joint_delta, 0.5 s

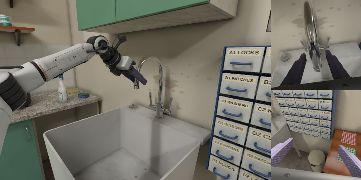R joints 59 93 19 120 -57 96 37, 299 -320 1192, 77 36 -53, 29 -93 -22, 128. L joints -36 112 56 71 -78 58 -1, 620 547 1100, 80 0 -60, 1 -100 0, 55. Torso joints 217. Camera 135 67 1235, 67 70 -26, 72 -69 0

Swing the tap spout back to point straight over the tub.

L642369492651418616540573
